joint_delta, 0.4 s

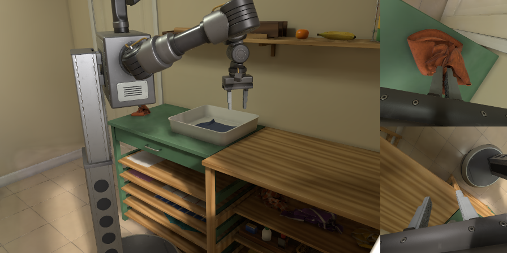R joints 121 43 -117 127 -73 15 93, 432 -290 332, 0 0 -100, -98 22 0, 48. L joints 2 34 87 68 -72 -69 -63, 240 812 78, 35 29 -89, 69 56 46, 6. Torso joints 848. Base. Camera -150 -1420 704, 30 89 -34, 94 -33 -4

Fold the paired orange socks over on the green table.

R500500500500500500499500 L541556475402485388511501 B500500500
